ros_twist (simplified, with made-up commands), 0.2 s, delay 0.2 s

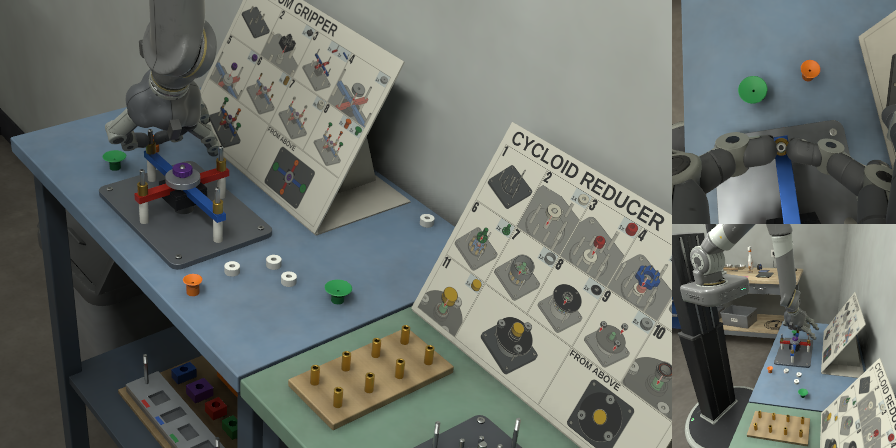R 399 253 81, -10 54 -84, 99 16 -2, 7, tips 0 -18 158, 30 98 175, 0 12 160, -30 99 175. Camera 224 -1316 962, 25 80 -55, 96 -27 5

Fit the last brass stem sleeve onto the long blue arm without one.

twist: {linear: {x: 0.001, y: -0.002, z: 0.002}, angular: {x: 0.00, y: 0.00, z: 0.00}}
gripper: {position: 0.009}
thumb: {thumb_x: 0.000, thumb_y: -0.018, thumb_z: 0.007}
index: {index_x: 0.000, index_y: 0.000, index_z: 0.000}
middle: {middle_x: 0.000, middle_y: 0.025, middle_z: 0.010}
ring: {ring_x: 0.000, ring_y: 0.000, ring_z: 0.000}
